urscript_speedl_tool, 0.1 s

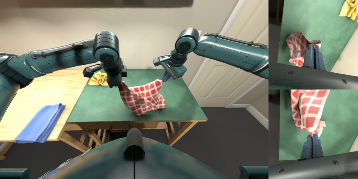R 161 301 378, -6 96 26, -44 -26 86, 2. L -75 283 326, -2 92 40, -10 -40 91, 3. Base. Head 0 45. Camera 1328, 0 71 71, 100 0 0

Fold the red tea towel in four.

speedl(in_tool([-0.015, -0.020, -0.080, -0.43, -0.17, 0.42]), a=5) # right
rq_move(254) # right
speedl(in_tool([-0.003, 0.031, -0.030, -0.22, -0.03, 0.12]), a=5) # left
rq_move(255) # left
set_base([0.000, 0.000, 0.00])
set_head([0.00, 0.00])
